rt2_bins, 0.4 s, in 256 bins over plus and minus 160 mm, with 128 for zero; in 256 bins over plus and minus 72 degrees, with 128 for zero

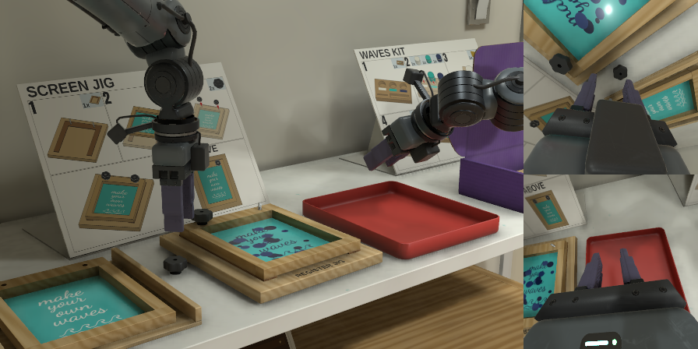R 459 -133 123, 78 13 -62, 16 -99 0, 34. L 451 248 82, 0 0 -100, -80 60 0, 50. Base. Camera -548 622 450, 85 -44 -27, -46 -89 -1

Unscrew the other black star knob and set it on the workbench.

0 128 128 128 128 128 128 162 142 114 135 128 128 41 120 128 128 128
